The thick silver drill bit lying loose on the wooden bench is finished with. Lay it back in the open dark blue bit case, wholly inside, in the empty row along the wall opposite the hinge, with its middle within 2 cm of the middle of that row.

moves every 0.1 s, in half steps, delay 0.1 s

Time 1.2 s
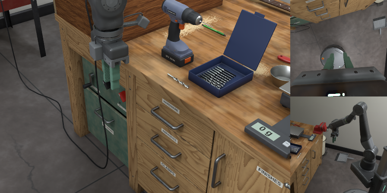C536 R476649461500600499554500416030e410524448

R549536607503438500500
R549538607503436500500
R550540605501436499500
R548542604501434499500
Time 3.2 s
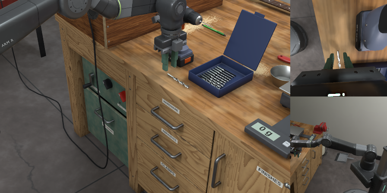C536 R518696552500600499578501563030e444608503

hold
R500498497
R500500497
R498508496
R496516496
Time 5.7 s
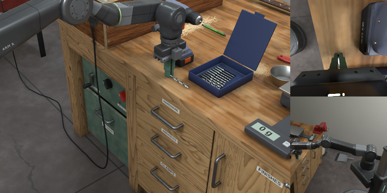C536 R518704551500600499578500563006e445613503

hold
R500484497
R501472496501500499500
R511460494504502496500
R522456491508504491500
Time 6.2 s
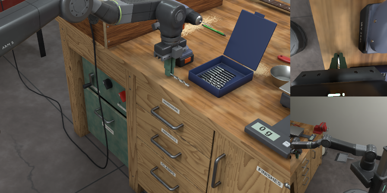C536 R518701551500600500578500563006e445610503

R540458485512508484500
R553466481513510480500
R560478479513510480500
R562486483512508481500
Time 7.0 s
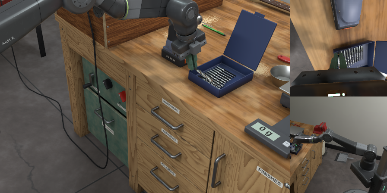C536 R539692545522597514581474553006e450602496

R508498497
R503498497
hold
hold
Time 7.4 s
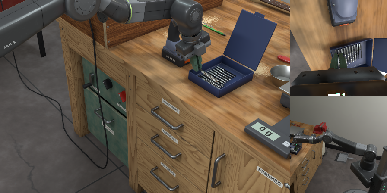C536 R542692545522596514581474552006e451606495

hold
R499504501506504503500
R500512503512506505500
R501516501513506507500
R500514500513506507500
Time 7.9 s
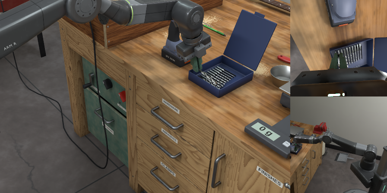C536 R542694545521596518583473549006e452607495

R499512499510504507500
R499510499507504504500
R499510499504504501500
R499508499
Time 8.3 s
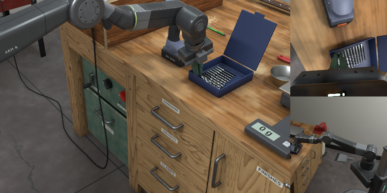C536 R543697545517596524586474544006e453610493

R499504499500502500500
hold
hold
R497498500500500500510
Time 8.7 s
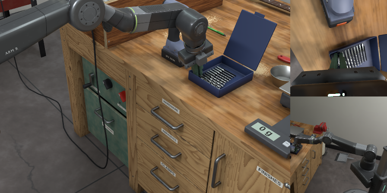C536 R543699545517595524587474542006e453612493

R497498500500500500504
R497496497
R497492497
R497486497
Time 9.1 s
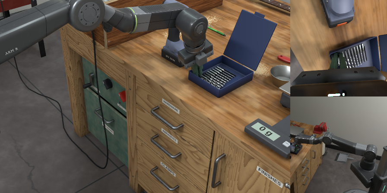C536 R543699545517596524587474542014e453612493

R496480496
R494474495
R491472495
R491468495500498500500
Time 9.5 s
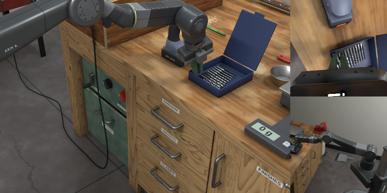C536 R542696545517595524587474542009e453607492

R488462492500490500500
R487452488500480500540
R479444484500466500540
R477440481500458500540
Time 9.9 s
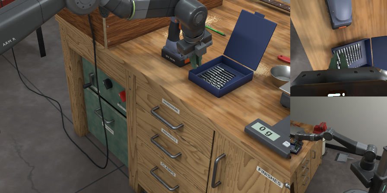C536 R540688544515595526583474549009e452598491

R477444481500462500540
R478452483500468500540
R484464488500478500519
R490476493500488500500
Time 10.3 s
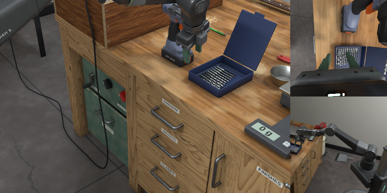C536 R536676540508595529566473571059e451587487

hold
R497494497
hold
hold
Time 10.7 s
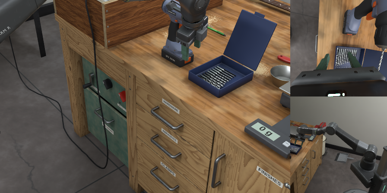C536 R534673539506595529562473574060e451584486

hold
hold
hold
hold
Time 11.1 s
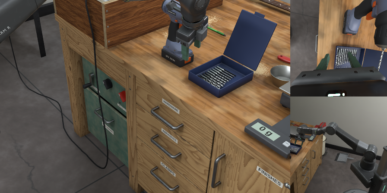C536 R534673539506595529562473574060e451584486

hold
hold
hold
hold
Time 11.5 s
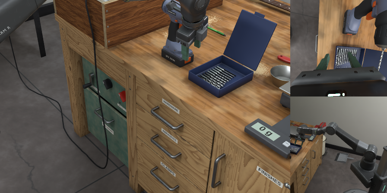C536 R534673539506595529562473574060e451584486

done
